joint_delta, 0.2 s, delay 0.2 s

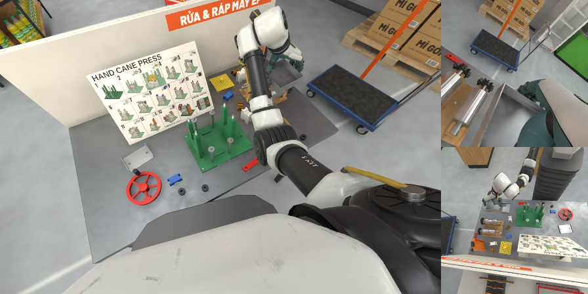R joints 41 6 77 -32 -102 63, 560 -373 250, 4 0 -100, 22 -97 1, 96, tips 15 -14 122, 21 108 123, 4 108 124, -12 110 120, -28 102 103. Torso joints 431. Base. Camera 58 -20 716, 47 -12 -88, -25 -97 0

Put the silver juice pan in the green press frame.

R509494498492490499496t499550502i499472505m500483502r501491502 B500500500
